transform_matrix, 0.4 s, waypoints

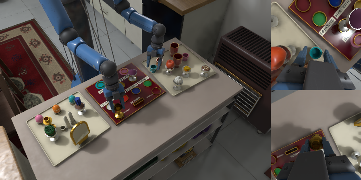R 637 -190 89, 34 -9 -94, -26 -97 0, 43. L 494 176 48, 17 -30 -94, -87 -50 0, 58. Base. Camera 1229 -521 1029, -51 38 -77, 62 78 -2
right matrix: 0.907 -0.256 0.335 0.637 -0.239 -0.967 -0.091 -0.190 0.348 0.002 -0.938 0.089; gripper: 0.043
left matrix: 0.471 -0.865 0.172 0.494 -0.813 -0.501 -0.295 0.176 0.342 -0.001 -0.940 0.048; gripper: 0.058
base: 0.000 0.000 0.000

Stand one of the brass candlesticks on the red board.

right matrix: 0.906 -0.257 0.336 0.637 -0.240 -0.966 -0.091 -0.189 0.348 0.002 -0.937 0.083; gripper: 0.061
left matrix: 0.473 -0.864 0.173 0.494 -0.812 -0.504 -0.294 0.176 0.341 -0.001 -0.940 0.039; gripper: 0.035
